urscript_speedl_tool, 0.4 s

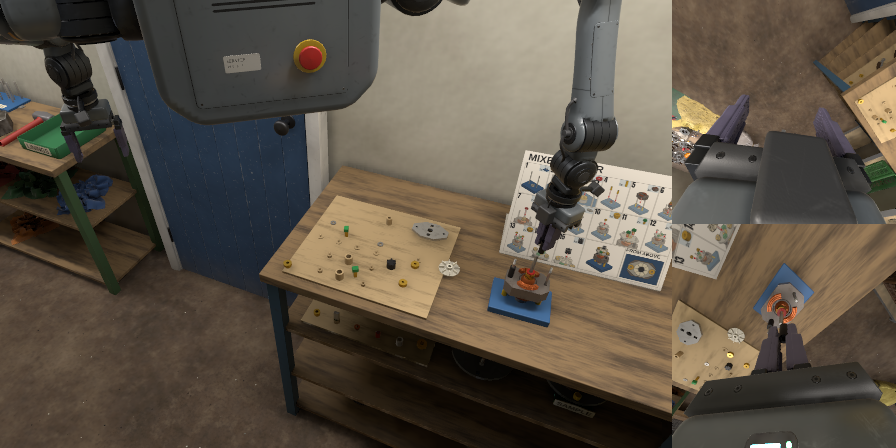R 474 767 813, 0 100 0, 48 0 -88, 13. L -563 611 971, 0 100 0, 98 0 22, 94. Base. Camera 995, -1 66 76, 100 1 0

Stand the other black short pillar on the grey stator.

speedl(in_tool([0.045, 0.060, 0.062, 0.00, 0.00, 0.00]), a=5) # right
rq_move(231) # right
speedl(in_tool([0.000, 0.000, 0.000, 0.00, 0.00, 0.00]), a=5) # left
rq_move(0) # left
set_base([0.000, 0.000, 0.000])
